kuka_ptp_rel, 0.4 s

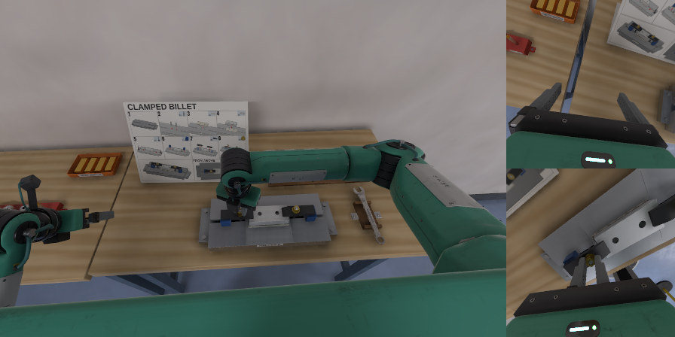R joints 64 18 -88 112 -115 93 116, 427 15 955, 0 0 -100, -40 -91 0, 17. L joints -19 34 23 137 -142 91 13, 410 431 1003, 51 3 -86, 6 -100 0, 110. Torso joints 759. Base. Head -4 52. Camera 129 -3 1543, 61 -4 -79, -7 -100 0

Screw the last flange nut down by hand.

R: PTP_REL {A1 -1.34, A2 0.08, A3 1.39, A4 0.07, A5 -0.69, A6 1.07, A7 9.61}
R: GRIP(31.7)
